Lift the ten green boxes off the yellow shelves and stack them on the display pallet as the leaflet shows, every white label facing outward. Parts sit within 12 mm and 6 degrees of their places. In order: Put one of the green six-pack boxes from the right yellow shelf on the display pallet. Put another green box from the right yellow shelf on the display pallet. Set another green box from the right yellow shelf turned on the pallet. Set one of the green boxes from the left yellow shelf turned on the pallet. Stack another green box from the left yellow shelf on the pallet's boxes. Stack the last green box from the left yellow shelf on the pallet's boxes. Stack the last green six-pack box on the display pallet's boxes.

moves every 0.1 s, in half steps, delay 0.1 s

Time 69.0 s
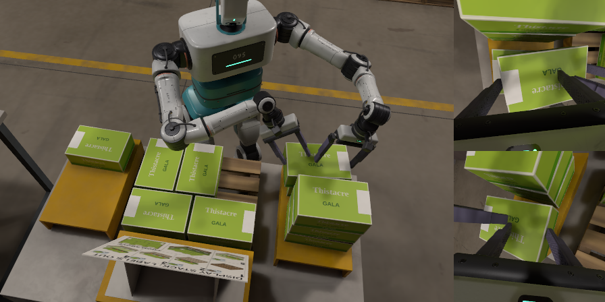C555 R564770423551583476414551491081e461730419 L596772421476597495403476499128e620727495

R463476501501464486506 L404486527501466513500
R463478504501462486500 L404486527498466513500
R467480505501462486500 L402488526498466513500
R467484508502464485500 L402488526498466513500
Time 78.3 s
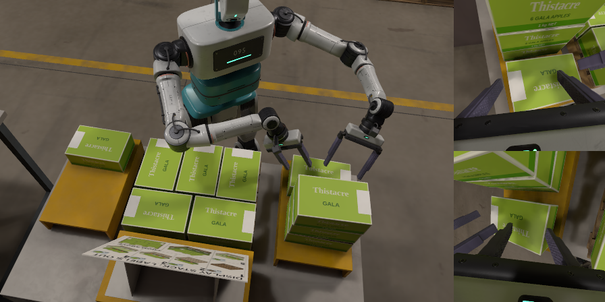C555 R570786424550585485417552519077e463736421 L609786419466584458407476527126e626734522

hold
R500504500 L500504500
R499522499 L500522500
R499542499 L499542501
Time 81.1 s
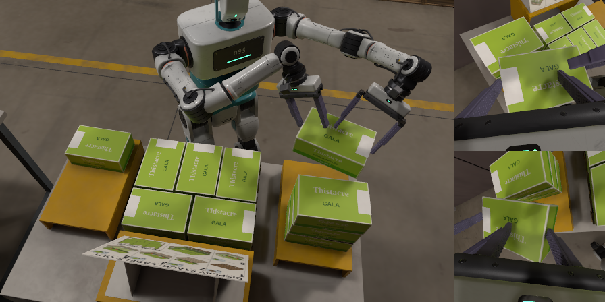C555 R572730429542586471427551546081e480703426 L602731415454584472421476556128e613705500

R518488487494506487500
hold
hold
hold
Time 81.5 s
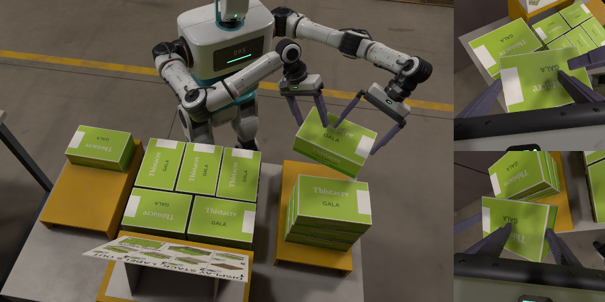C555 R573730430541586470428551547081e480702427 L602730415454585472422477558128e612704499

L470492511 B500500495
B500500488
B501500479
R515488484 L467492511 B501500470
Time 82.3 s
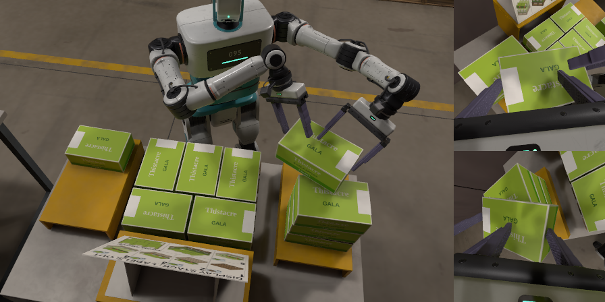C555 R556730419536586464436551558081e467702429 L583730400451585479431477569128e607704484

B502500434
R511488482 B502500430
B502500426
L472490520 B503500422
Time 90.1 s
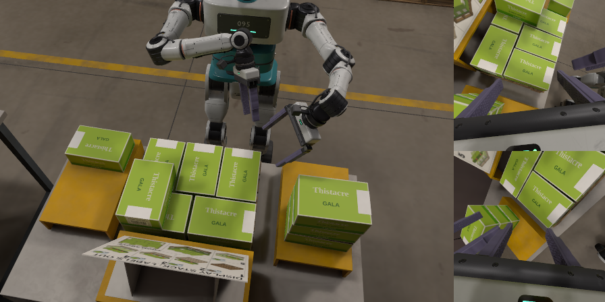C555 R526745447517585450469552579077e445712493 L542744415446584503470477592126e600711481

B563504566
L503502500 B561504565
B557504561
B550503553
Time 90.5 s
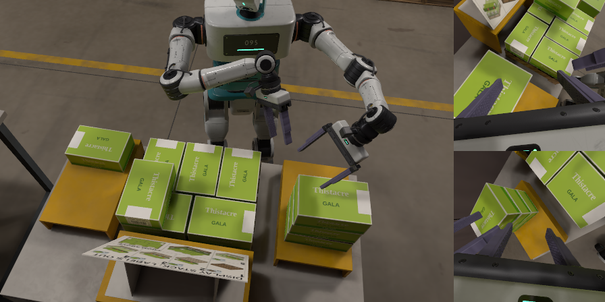C555 R551745423526585455454552572077e462711452 L573745395447584493452477585126e616711471

B541502543
L496498501 B530501532
R497498503 B517500519
hold
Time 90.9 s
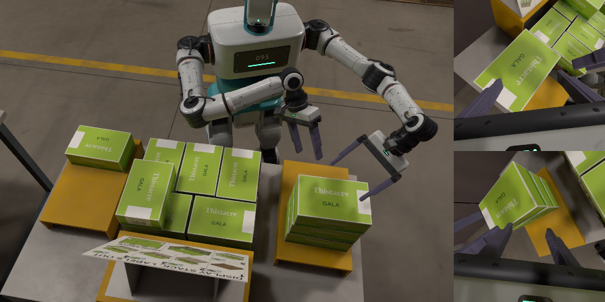C555 R571745409532585459444552565077e479711426 L596745385448584486441476577126e629712466

L496496501
R497498503
hold
hold
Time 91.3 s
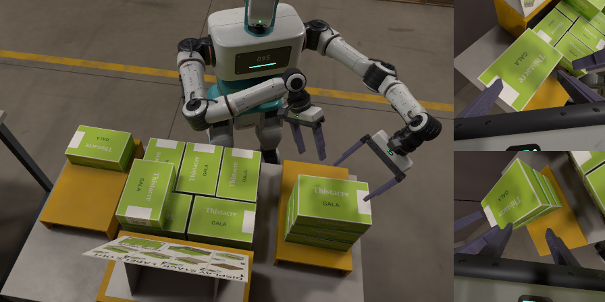C555 R572744409533585459444552564077e480712425 L597744384448584485440477577126e629711465

hold
hold
R495490488497492503500 L503490495500492500500
R490482474496482504500 L508484488500482500500
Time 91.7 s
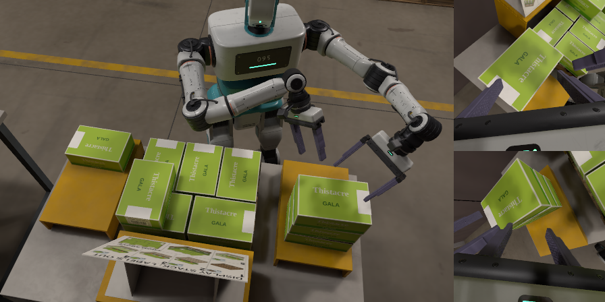C555 R572745409533585459444552564077e480712425 L598744384448584485440477577126e629711465

R485484459494472505500 L511486482500472500500
R483492451493468507500 L511492479500468500500
R483496448490466506500 L511496479500466500500
R485498447490466506500 L510500481500466500500
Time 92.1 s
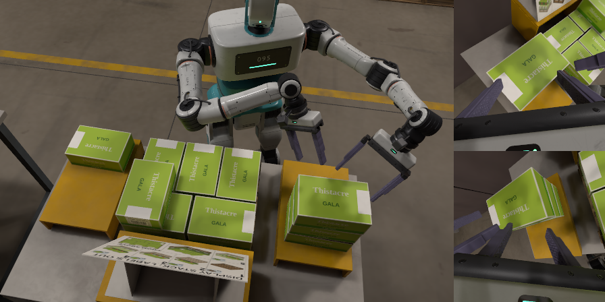C555 R569742401536585462431552550077e475711424 L600742381452584476427477564126e632711467

R485498447488466505500 L511500482500466500500
R486500445490464504500 L509500484499466501500
R488502444490464504500 L509502484499466501500
R490504447489468502500 L507506483500466500500
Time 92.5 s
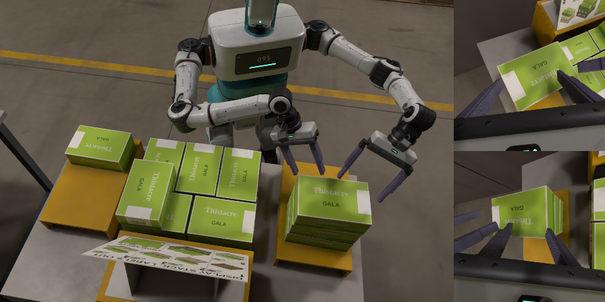C555 R566741389543584466418552525077e468713424 L602742377460584464413477543126e636712471

R491512454489472502500 L505512488500470500500
R494516463491478502500 L503516492500478500500
R497510479494488500500 L503512495500488500500
R500504494
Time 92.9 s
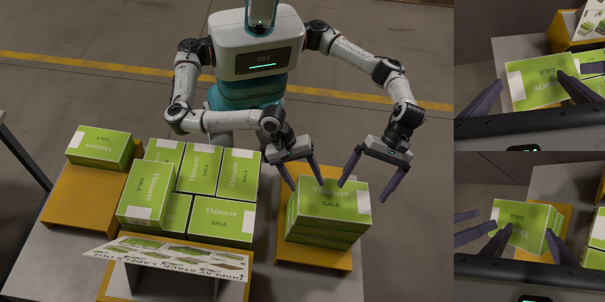C555 R564744379548582469414551504077e466716424 L603744374469584456405477523126e639713472

hold
hold
hold
hold
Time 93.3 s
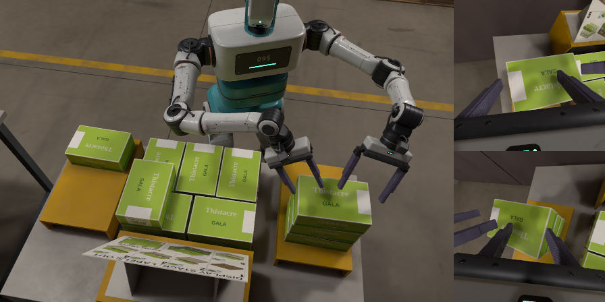C555 R564744379549582469414552502077e466716424 L603744374469584456405477521126e639714473

R500522500 L500524500
R500544500 L500546500
R503550497 L497550500
R509540498 L490538501
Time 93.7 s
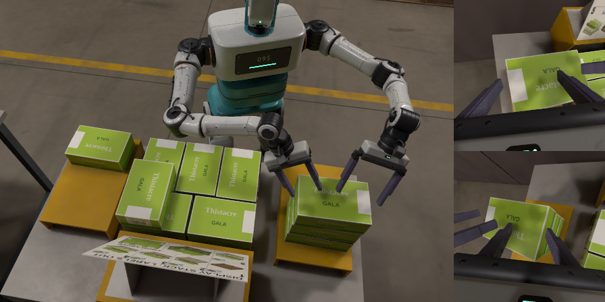C555 R564750378549582469414552502077e465719424 L603751374469584456405477521126e640716473

R516520499 L479520503500502503500
R524502500500498497500 L471506504501502504500
R528490502500498494500 L467496505501502507500
R528484507499500490500 L464492508502504509500
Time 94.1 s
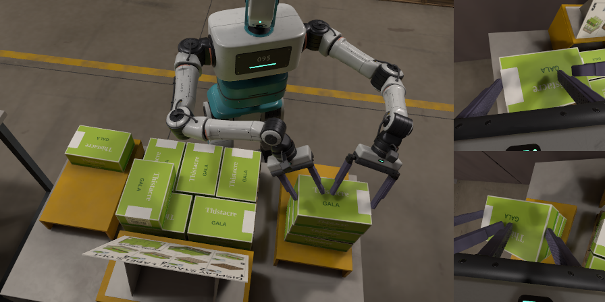C555 R567754378549582470414552502079e467721424 L600755374468584456405476521128e640719473

R532472515498504489500 L464480514501510510500
R535460528498508489500 L466468519500518508500
R540456548495516488500 L470462529500528508500
R544464565495524488500 L474468540501536510500
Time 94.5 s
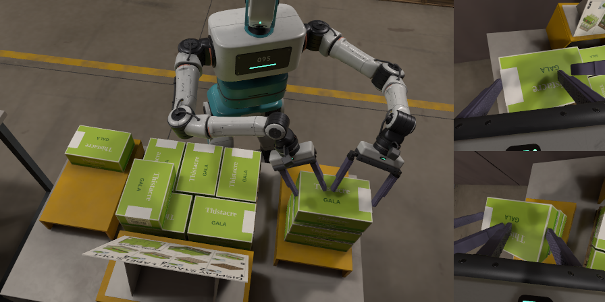C555 R568751381546582467414551508081e468719424 L601752376466584458407476526128e641719474

R547474574496530487506 L476476545501540510500
R550478574496534487500 L477482550501542510500
R550480574495536486500 L477484553501544510500
R550480571494536487500 L478486554502546511500
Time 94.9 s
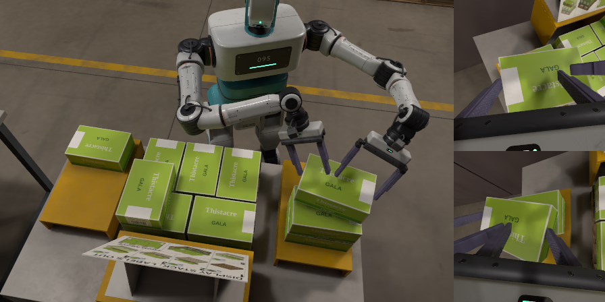C555 R573748397536583457418550528081e475715424 L603749384457584467416476548128e643718476

R550484568494536487500 L478490557504544510500
R549486561494536487500 L478492557505542509500
R544488549492534488500 L480492553505540509500
R538488536492528488500 L477492547505534509500
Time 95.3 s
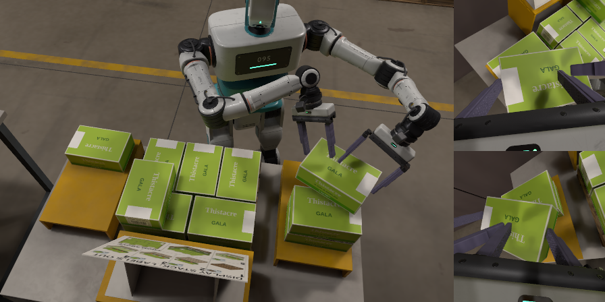C555 R580747414524583449429550549081e492711427 L605749393450584480432476569128e644718477

R528488513491516487500 L477492534504522507500
hold
L475494517507508507500
hold
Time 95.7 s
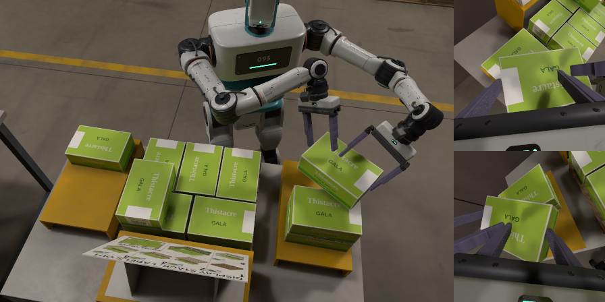C555 R582748419519583447434551555081e501710431 L605748396449584484438477575128e644718478

hold
B499500499
L475492517 B500500494
B501500485
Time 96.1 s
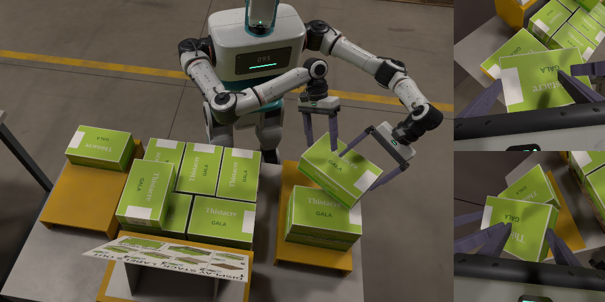C555 R582748419519583447434551555081e500710431 L605749396449584484439477575128e644718477

B501500475
R510488478 L474494515 B501500464
L472492517 B502500455
R508488479489502491500 B502500446
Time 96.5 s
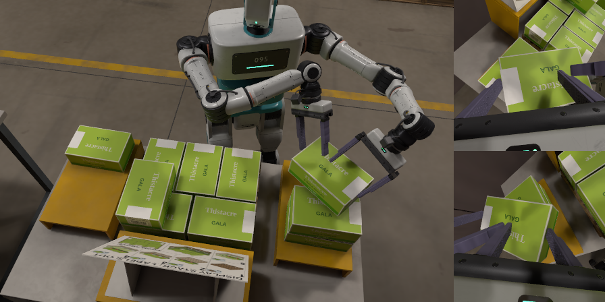C555 R573748414515583446439551561081e494710432 L593749389447584489445477580128e640718469

B502500439
R507488481 B503500432
L476492521 B503500427
R504488478 B503500424
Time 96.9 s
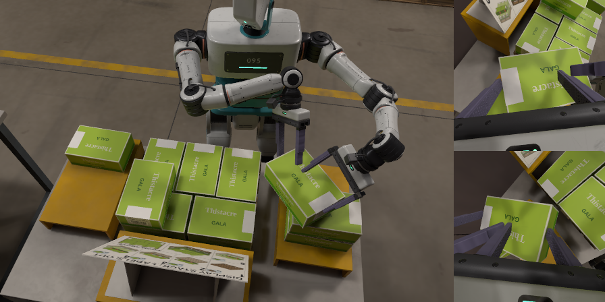C555 R550748406504583444452551571081e477710439 L565748377446584499462476589128e627718448

B503499422
B503499421
L483494526 B503500422
B503500424
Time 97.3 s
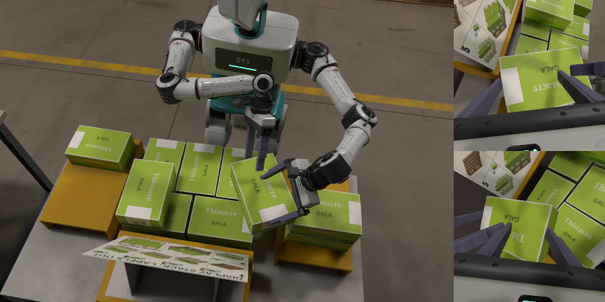C555 R520748402490583445470551581081e457710451 L528748371448584512484476596128e605718424

B503500428
B503500433
B502500440
B502500447
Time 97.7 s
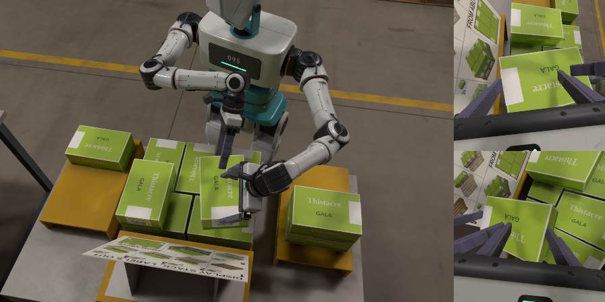C555 R493748405479583448488551585081e442710467 L495749372452584523505476597128e581718408

R500488479 L497492530 B502500456
R498488477 B502500465
B501500475
L498494528 B500500486
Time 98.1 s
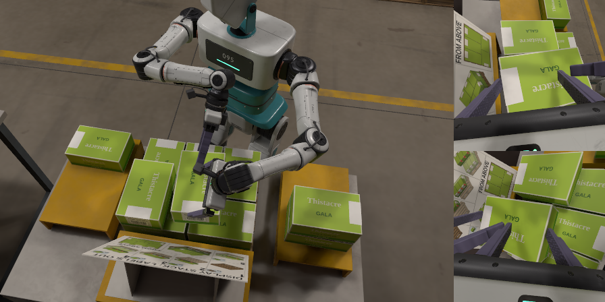C555 R479748409472583451499550586081e435710478 L476748377455584529517476596128e564718401

R497486479 L501494528
hold
hold
hold
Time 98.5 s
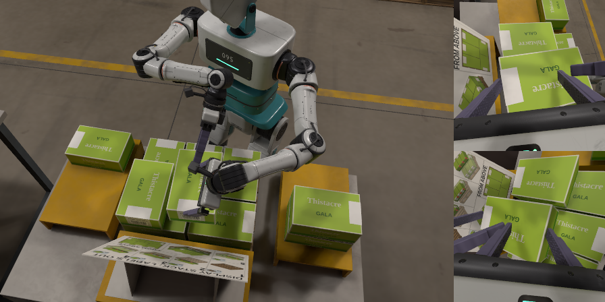C555 R478748410472583451500551586081e434710480 L475749377455584530519476595128e561718400

hold
L497492530
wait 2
R481476482486504502500 L484480533511510501500
R470472484486508502500 L471476537511512501500
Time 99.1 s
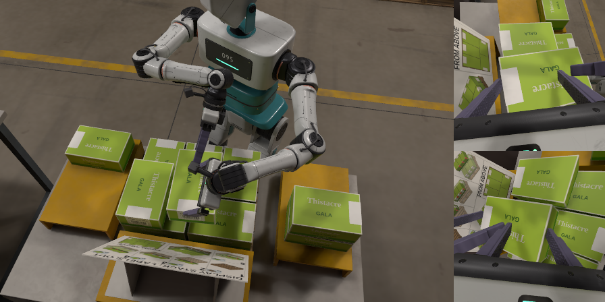C555 R478748410472583452500551586081e434710480 L474749377455584530519476595128e561718400

R470506484 L469510538508512500500
R477550483484506501500 L478556536510512499500
R484576479 L488582532
R487578477 L491584529
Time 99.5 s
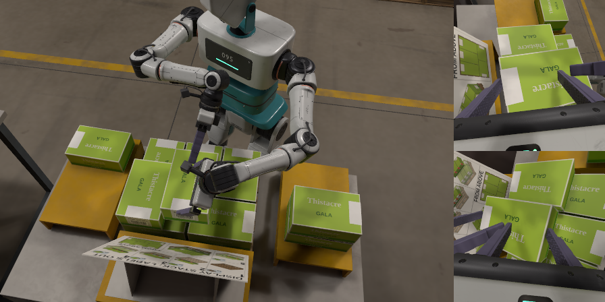C555 R473752411470582452503551586081e431713481 L469752379456584531522477595128e557719400

R484570479486500502500 L491576532510504499500
R483556481 L488566535
R484540479 L490548533
R489524478 L493534531
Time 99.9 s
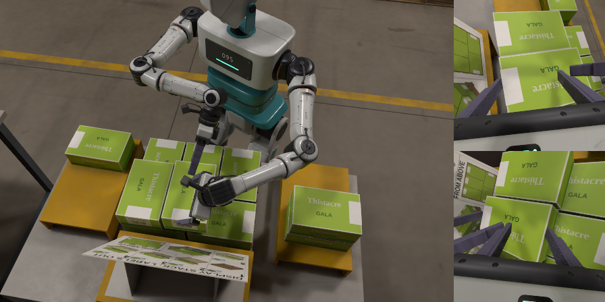C555 R472770411469582452503551586081e428722483 L468770379456584531521477595128e558728400

R492512485491500502500 L497518521507506499500
R496504496496500501500 L498508510504504499500
R497502505496500501500 L497500503503502500500
R499500511499500501500 L498496494
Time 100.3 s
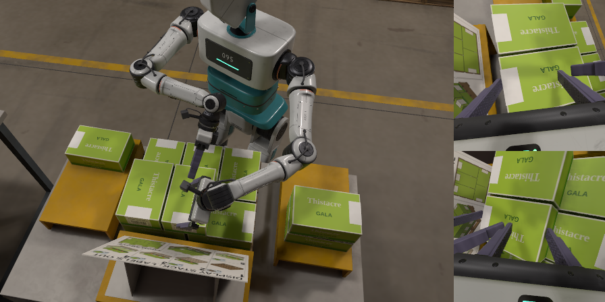C555 R471775411470582452502551586078e428725483 L467775378456584531522477595128e557730401

R499486511 L498480494501500501500
R501464504 L499464496500500500500
R501452501 L501454499
R500452500 L501454501
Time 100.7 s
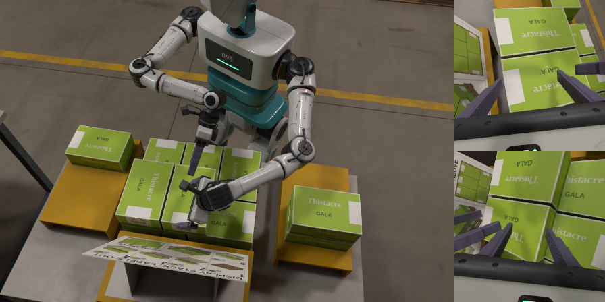C555 R471771413469582451502552586077e427723483 L466771377456584531522477595126e556728401

R500470500 L499470501
hold
hold
hold
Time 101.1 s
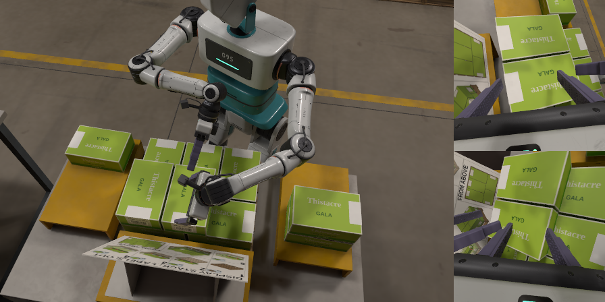C555 R471765413469582452502551586077e428720483 L466765378456584531522477595126e555725401

B499500501
B493500510
B482500526
L506496500 B469499543
L508494500 B459498555
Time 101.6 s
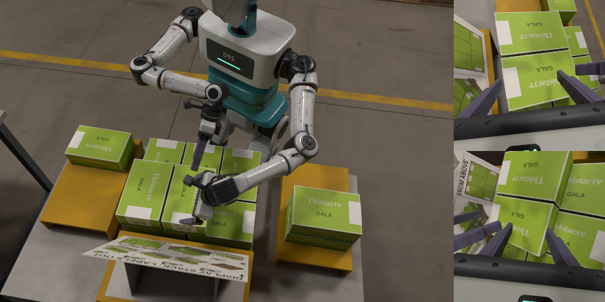C555 R477765414471582451499551586077e431720482 L473766378455584530519476595126e561725404

R504496502 B454497562
L501498501 B454497563
B458498558
B466499547
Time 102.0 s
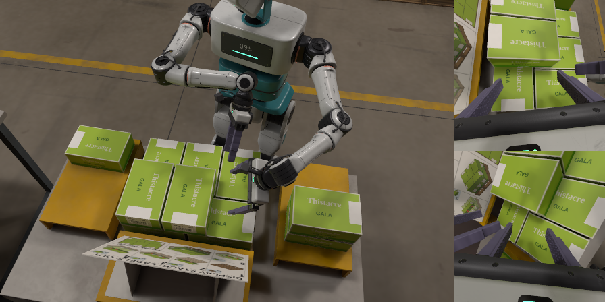C555 R508765423480582446484551584077e450720482 L511765388450584521502477597126e592725429

B477499532
R496502498 B491499515
L493504498 B505500511
R495502497 B518500522
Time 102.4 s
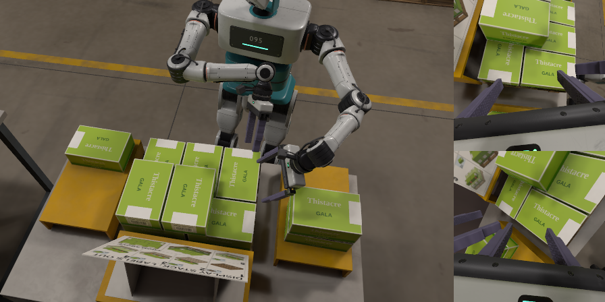C555 R524764432486582444475552582077e461720484 L531764397448584515491477597126e608725446

R502502496 L502504496 B529501541
B538502555
B542503562
R501502499 L501500499 B542503562
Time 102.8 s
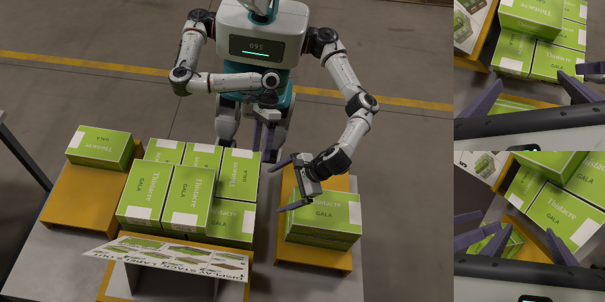C555 R534764419492582443466552579077e465720465 L545765385447584510481477595126e616725443

B538502557
B530501545
B519501529
R497498503 L497498503
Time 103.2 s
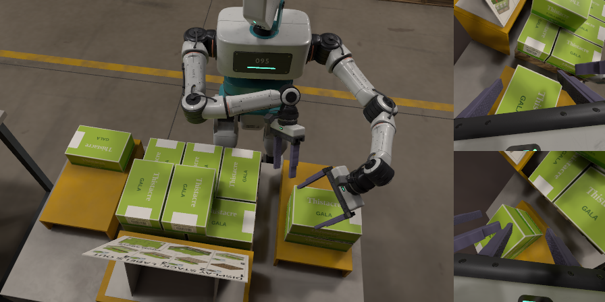C555 R553765404502582443453551572077e478720437 L569765372446584501465476591126e629725441

L494498502
R497498503
hold
L503502497
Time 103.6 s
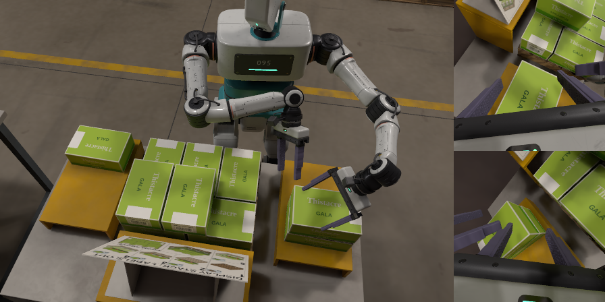C555 R555764403503582443452551571077e479720435 L571765371446584500463477590126e631725441

R500500500
hold
hold
hold
R500492494501490499500 L511492498501490499500
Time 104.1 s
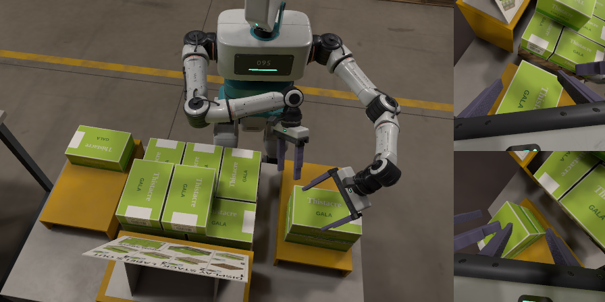C555 R555765403503582443452552571077e479720435 L572765371446584500463477590126e631725441

R502484487502482496500 L523484498502482496500
R502486482503474495500 L533486498503474495500
R504492478505468493500 L538492498505468493500
R506498473506466492500 L541496498506466495500
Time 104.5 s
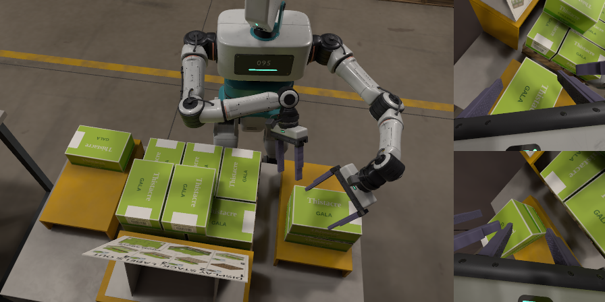C555 R555762401510582444447552567077e474720434 L575763371448585496455477586126e634724443

R504500472506466495500 L540498499506466495500
R506500471506464495500 L541500501507466493500
R509500471507464493500 L541500501507466493500
R509500468507466493500 L541500501506466495500
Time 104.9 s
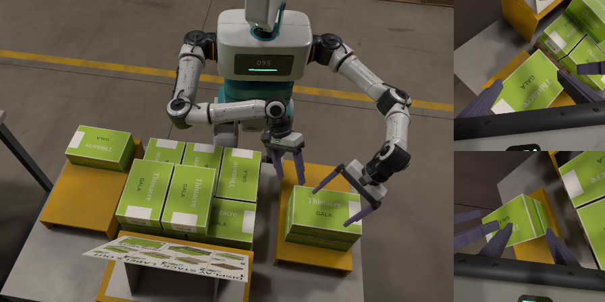C555 R557762395529584454432552552077e465722435 L585762371455588486431476568126e641723448

R512500465506466495500 L540500502507466496500
R515502465506466495500 L538502504507466496500
R516504467507466496500 L537504505507466496500
R518504466506466498500 L538506506510466496500
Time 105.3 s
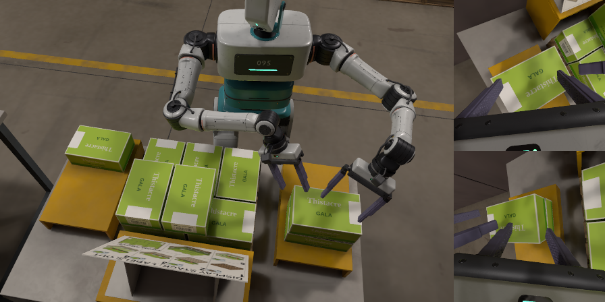C555 R559762388541585466423552538077e463725435 L593762371462590480416475549126e646722452

R518506466506466498500 L535506506509468498500
R516512470506470498500 L531512505507472499500
R513516475503478497500 L522516504507478499500
R508510485501488499500 L511512503504488499500
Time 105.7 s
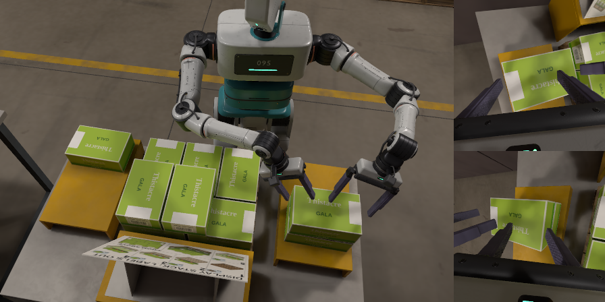C555 R563764380550585485417552519077e471725435 L601764372470593477406475523126e649721455

L504504502
hold
hold
R499524499 L499522499
